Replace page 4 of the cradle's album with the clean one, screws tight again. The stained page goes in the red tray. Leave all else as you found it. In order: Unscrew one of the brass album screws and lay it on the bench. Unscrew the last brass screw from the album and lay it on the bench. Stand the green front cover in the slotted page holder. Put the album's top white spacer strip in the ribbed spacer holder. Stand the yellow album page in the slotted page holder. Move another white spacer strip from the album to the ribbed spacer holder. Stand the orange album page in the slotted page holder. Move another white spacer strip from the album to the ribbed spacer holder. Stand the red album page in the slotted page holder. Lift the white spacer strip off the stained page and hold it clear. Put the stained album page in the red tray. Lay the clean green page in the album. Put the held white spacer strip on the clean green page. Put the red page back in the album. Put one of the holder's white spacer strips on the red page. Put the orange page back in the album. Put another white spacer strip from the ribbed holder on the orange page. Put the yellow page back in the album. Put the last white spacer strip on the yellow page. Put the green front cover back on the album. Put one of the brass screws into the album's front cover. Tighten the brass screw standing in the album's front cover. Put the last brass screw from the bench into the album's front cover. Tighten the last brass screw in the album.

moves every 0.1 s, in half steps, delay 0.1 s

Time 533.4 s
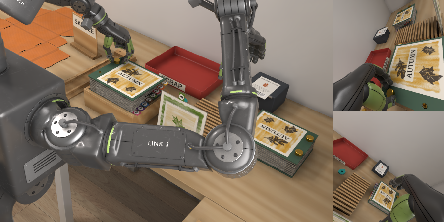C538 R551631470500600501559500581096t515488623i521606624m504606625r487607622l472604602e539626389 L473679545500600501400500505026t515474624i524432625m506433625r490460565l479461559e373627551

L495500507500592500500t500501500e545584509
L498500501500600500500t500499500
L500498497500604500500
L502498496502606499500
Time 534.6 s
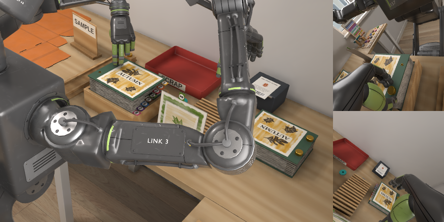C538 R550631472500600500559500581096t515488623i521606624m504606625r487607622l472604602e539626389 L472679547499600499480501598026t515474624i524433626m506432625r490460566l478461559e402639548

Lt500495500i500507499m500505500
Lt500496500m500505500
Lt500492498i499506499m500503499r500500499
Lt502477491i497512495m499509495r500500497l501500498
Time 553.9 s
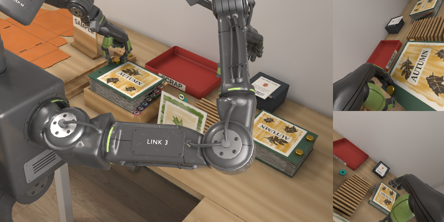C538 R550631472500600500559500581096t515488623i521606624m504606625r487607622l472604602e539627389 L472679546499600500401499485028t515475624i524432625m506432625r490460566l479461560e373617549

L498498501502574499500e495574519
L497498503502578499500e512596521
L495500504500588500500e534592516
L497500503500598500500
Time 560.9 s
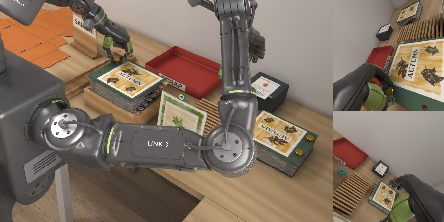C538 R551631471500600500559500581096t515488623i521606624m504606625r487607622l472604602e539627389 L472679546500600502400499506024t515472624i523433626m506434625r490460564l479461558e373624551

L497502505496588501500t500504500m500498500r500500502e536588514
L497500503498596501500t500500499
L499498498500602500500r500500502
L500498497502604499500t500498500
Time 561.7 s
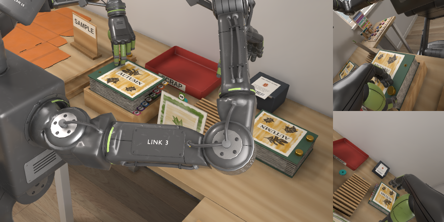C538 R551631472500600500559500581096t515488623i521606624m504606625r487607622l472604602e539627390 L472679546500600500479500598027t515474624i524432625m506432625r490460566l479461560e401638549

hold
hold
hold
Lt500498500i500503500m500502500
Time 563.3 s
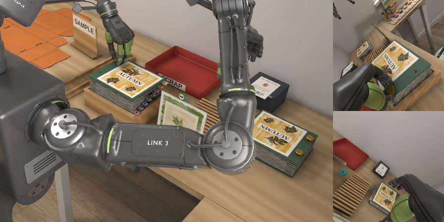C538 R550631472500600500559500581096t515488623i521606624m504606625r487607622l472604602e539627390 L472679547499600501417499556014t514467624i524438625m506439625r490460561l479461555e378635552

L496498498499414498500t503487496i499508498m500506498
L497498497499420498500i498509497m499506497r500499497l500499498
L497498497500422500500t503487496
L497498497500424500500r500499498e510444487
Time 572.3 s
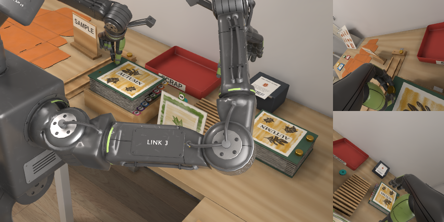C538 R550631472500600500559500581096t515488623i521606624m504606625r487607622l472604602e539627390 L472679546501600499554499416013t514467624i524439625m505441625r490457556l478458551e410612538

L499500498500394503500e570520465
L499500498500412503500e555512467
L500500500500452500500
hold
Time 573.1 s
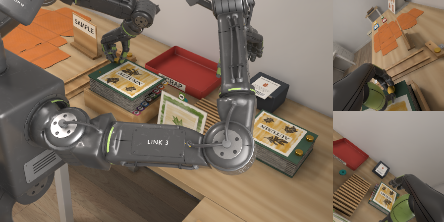C538 R550631472500600500559500581096t515488623i521606624m504606625r487607622l472604602e539626390 L472679546500600500588500453013t515467624i524438625m505441625r490457556l478458551e421614532

L498500501500502500500t503492498i499506499m500503499
L498500501500506500500t500499500i500501500m500501500
L498500501500520500500t500502500i500498500m500498500
L498500501499538498500t500504500i500496500m500496500
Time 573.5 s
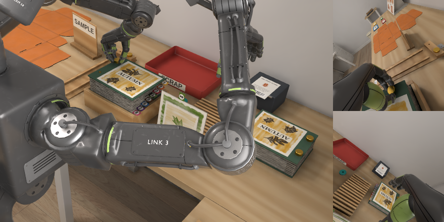C538 R550631472500600500559500581096t515488623i521606624m504606625r487607622l472604602e539626390 L472679546500600500585500447015t514468624i524437625m505441625r490457556l478458551e420614532

L497500500499566498500t500505500i500494500m500492500r500501501l500501501e466472510
L496498498500590500500t500506500i500496500m501492500r501503503l500500503
L495498497501602502500t500506500r500502506l500501504
L497498497500604500500m501498500l501502506
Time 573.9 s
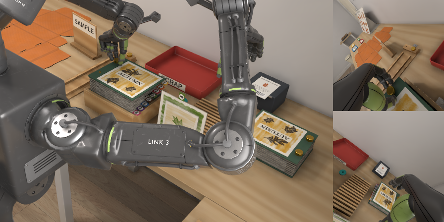C538 R550631472500600500559500581096t515488623i521606624m504606625r487607622l472604602e539627390 L472679546499600500531500405030t515475624i524430626m506431625r490460560l478459554e410608536

L499498498500604500500t500503500r500500503e421488530
L500498497499604498500t500500501i500504499m500501500r500500502l500501502
L505498496499606498500t500495500m500502500r500500504l500501502e409506532
L509498492499608496500t500488498i502509498m500504499r500499501l501500500
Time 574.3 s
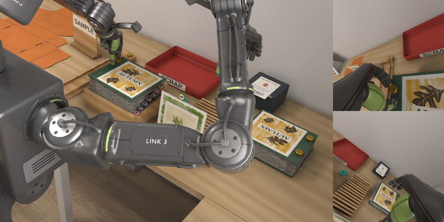C538 R549631472500600500559500581096t515488623i521606624m504606625r487607622l472604602e539627390 L469679548498600500467499406031t517475625i520427626m506432625r490460563l478461558e391608543

L514498488499606496500t500483496i503512498m500506498r500499498l501499498
L518498485499606496500r500500497l501499497e430532519
L521500475497600497500t499508501i505503500m500497501r500500502l500500502
L521500466495590497500t499513503r500500502l500500502
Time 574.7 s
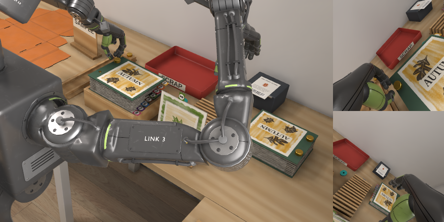C538 R549631474500600500559500581096t515488623i521606624m504606625r487607622l472604602e539627390 L469679551499600502410500456016t516466622i519434625m506435624r490460563l479460558e375613547

L519500461493586498500i507499501r500499503l500500502
L506498492500580500500i503499500r500500502l500501501
L498498504499578498500l500501501e497578521
L495502510499580498500e515598521
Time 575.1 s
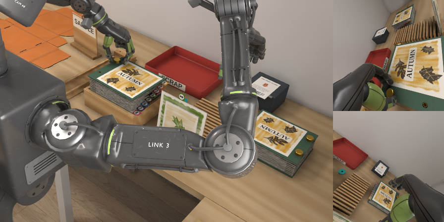C538 R551631471500600501559500581096t515488623i521606624m504606625r487607622l472604602e539627389 L473678545499600501400499507027t515474624i524432625m506432625r490459566l478461559e373625551

L494504508499588498500e536590514
L497500503500598500500e562560505
L500496497500604500500
L502496496502604499500
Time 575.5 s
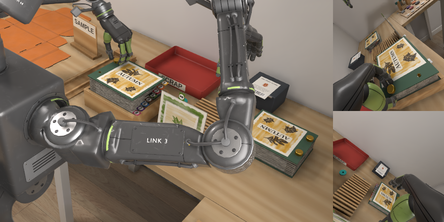C538 R550631472500600500559500581096t515488623i521606624m504606625r487607622l472604602e539626389 L472679547500600500434500576028t515474624i524432625m506432625r490460566l478461559e384639552

L500500497502604499500e603500479
L499498498502590499500
L497496500503550500500e557486484
hold
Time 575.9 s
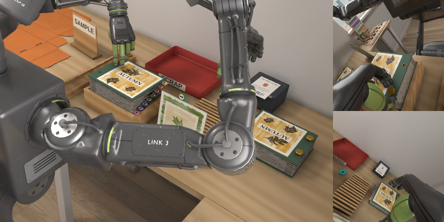C538 R551631472500600500559500581096t515488623i521606624m504606625r487607622l472604602e539627389 L472679546500600500480500598028t515474624i524432625m506432625r490460566l478461559e401638549

hold
hold
L498498501500500500500
Lt500496500i500503500m500503500
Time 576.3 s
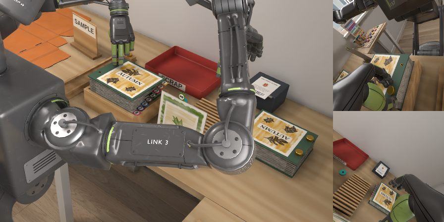C538 R550631472500600500559500581096t515488623i521606624m504606625r487607622l472604602e539627389 L472679547500600500480500598028t515474624i524432625m506432625r490460566l478461559e401638548

L499498498500498500500t500495500i500504500m500505500
Lt500495500i500504500
L497498500500496500500t500495500i499504500m500505500
Li500504500
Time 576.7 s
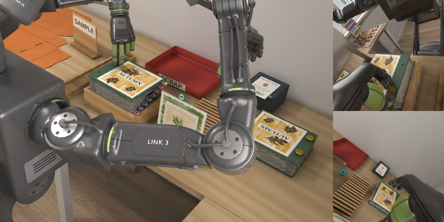C538 R550631472500600500559500581096t515488623i521606624m504606625r487607622l472604602e539627389 L472679547500600500478500598017t515469625i524437625m506438625r490460566l478461559e401638548

L497498500500496500500t500497499i499501500m500501500
L497498500500496500500t500492497i499503499m500502498r500500498l501499498
L497498500500484500500t501486495i499505498m500505497r500500497
L497498500500468500500t501486495i499506497l501500497
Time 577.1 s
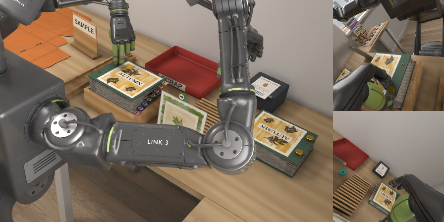C538 R550631472500600500559500581096t515488623i521606624m504606625r487607622l472604602e539627389 L472679547499600500473500596014t515467624i524437625m506439624r490460564l479460558e399638549

L496498498502440499500t502486496i499508498m500506498r500500497l500500498e436498517
L496498498502414499500r500500497l500500498
L496498498499400498500l501500498e407482513
L496498498499396498500r500500497l501499498
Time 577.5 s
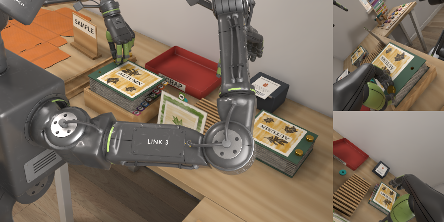C538 R550631472500600500559500581096t515488623i521606624m504606625r487607622l472604602e539627389 L472679547499600501425499566013t515467624i524438625m506440624r490460561l479460555e383636552

L496498498499404498500e433458498
L497498497499412498500r500499497l500500498
L497500497499416498500l500500498
L497500497500420500500
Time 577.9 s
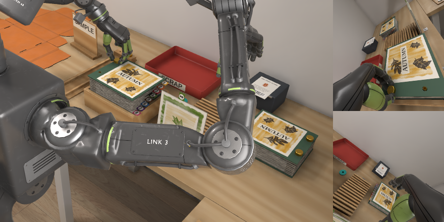C538 R550631472500600500559500581096t515488623i521606624m504606625r487607622l472604602e539627389 L472679547500600500400500498013t514467624i524438625m506439624r490459558l479460553e372627551

L499500498500422500500r499499498l500499498e508448488
L500500497498420501500e526440484
L499500498498416501500
L499500498501412502500t504486496r500498499l500499500
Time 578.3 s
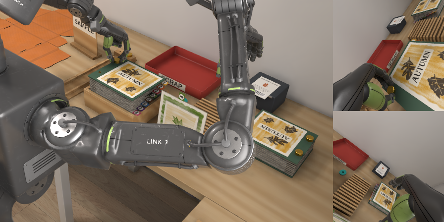C538 R550631472500600500559500581096t515488623i521606624m504606625r487607622l472604602e539627389 L472679546500600499414500449013t514466624i524438625m506439625r490458556l478459551e376616549

L500500497501404502500
L502500499501398502500e590468477
L502500499500396503500
L502500499500394503500e600484466
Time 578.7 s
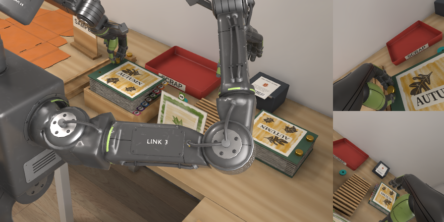C538 R550631472500600500559500581096t515488623i521606624m504606625r487607622l472604602e539626389 L472679546500600499469499405013t514467624i524438625m506439624r490457556l478458551e392610544

L500500500501394502500
L500500500501396502500
L500500500500394503500e585518468
L500500500498394501500
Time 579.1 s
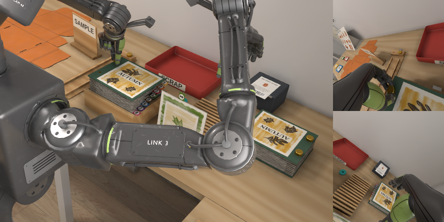C538 R550631472500600500559500581096t515488623i521606624m504606625r487607622l472604602e539627390 L472679546501600500552499415013t514467624i524438625m506440624r490457556l478458551e410611538

L500502500498396501500e568520466
L500500500498408501500t505486495m500505498e557512465
L500500500500448503500
L497500500498482501500
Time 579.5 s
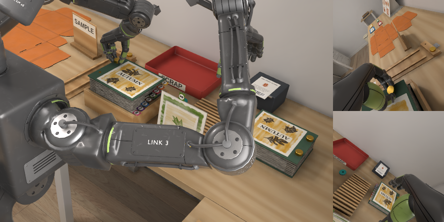C538 R551631472500600500559500581096t515488623i521606624m504606625r487607622l472604602e539627390 L472679546500600500587500451013t515467624i524438625m506439624r490457556l478458551e421614532

L497500500
hold
Lt503491497i499505498m500503499
L499500498500504500500t501498500i500501500m500501500
L499500498500510500500t500502500i500498500m500498500
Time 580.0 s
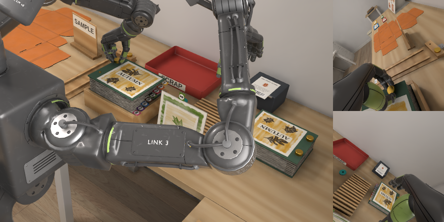C538 R550631472500600500559500581096t515488623i521606624m504606625r487607622l472604602e539627390 L472679546501600500588499453014t515467624i524438625m506440624r490457556l478458551e420614532

L497500500498522501500t500503500i500496500m500496500
L497500500498542501500t500504500i500495500m500495500
L499498498500572500500t500503500e465474511
L496496498500594500500t500503500i500498500
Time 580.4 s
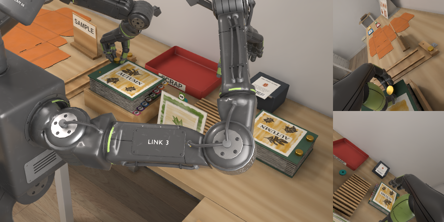C538 R551631472500600500559500581096t515488623i521606624m504606625r487607622l472604602e539627390 L472679546500600499574499433021t516470624i524433625m506435624r490457556l478458551e416611534

L495496497500602500500t500503500
L496498498500602500500r500501502l500501501e428480526
L497498500502604499500t500501500m500499500r500500503l500500502
L497498500502604499500r500502505l501502505
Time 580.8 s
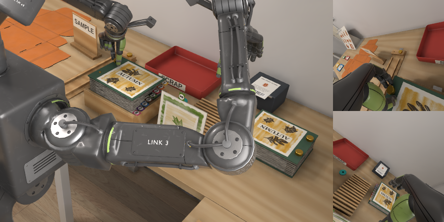C538 R550631472500600500559500581096t515488623i521606624m504606625r487607622l472604602e539627390 L472679546500600499508500400025t515473624i524432625m506434625r490457557l478459552e400607540

L494498500500604500500e408510533
L494500500500602500500t500501500r500500503l500500503
L496498501500600500500m500499500r500500502l500500502e417526525
L497498500499596498500r500500502
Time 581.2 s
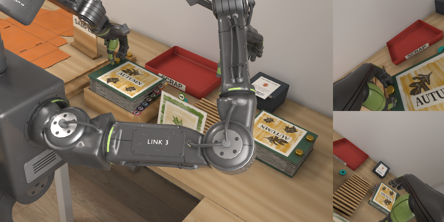C538 R550631472500600500559500581096t515488623i521606624m504606625r487607622l472604602e539627389 L472679546499600500437500423026t515474624i524432625m506433625r490458562l478460556e382611546

L498498501499588498500r500500502l500500502
L497498503499580498500r500500502l500500501
L498498504499576498500l500500501
L500498503502576499500
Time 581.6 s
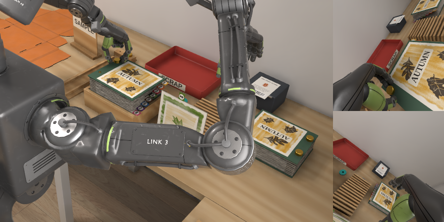C538 R550631472500600500559500581096t515488623i521606624m504606625r487607622l472604602e539627389 L472679546499600500402499482027t515474624i524432625m506432625r490458564l478460558e373619549

L498498501502574499500r500501501e501572517
L497498500502582499500l501501501e518596519
L497500503500592500500r500501501
L497500503500598500500r500501501
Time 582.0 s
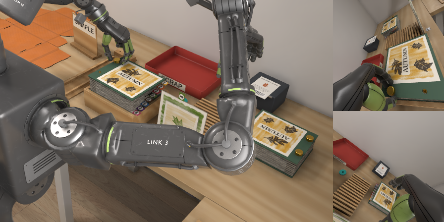C538 R550631472500600500559500581096t515488623i521606624m504606625r487607622l472604602e539626389 L472679546500600500406500533027t515474624i524432625m506432625r490459565l478460559e377635553

L500498500502602499500
L500498497502604499500
L500498497502606499500e603498476
L499498498500582500500
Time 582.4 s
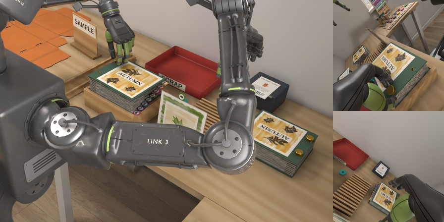C538 R550631472500600500559500581096t515488623i521606624m504606625r487607622l472604602e539627389 L472679547500600500454500589027t515474624i524432625m506432625r490460566l479461559e396639550

L497496500501540502500
hold
hold
L497498500502500499500
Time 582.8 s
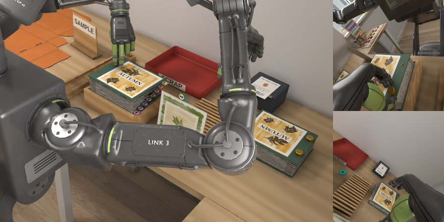C538 R550631472500600500559500581096t515488623i521606624m504606625r487607622l472604602e539627390 L472679547500600500480500598027t515474624i524432625m506432625r490460566l479461559e401638548

hold
hold
L498498501500498500500t500497500i500504500m500504500
hold
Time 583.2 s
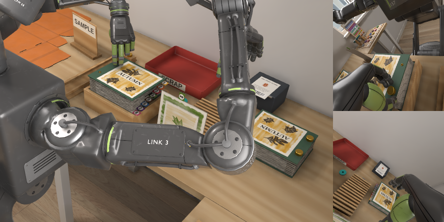C538 R550631472500600500559500581096t515488623i521606624m504606625r487607622l472604602e539627389 L472679547500600500480500598027t515474624i524432625m506432625r490460566l479461559e401638548

L497498500500496500500t500497500i500505500
Lt500497500i500505500m500504500
L497498500500496500500
L497498500500494500500t499497501i499500500m500503501
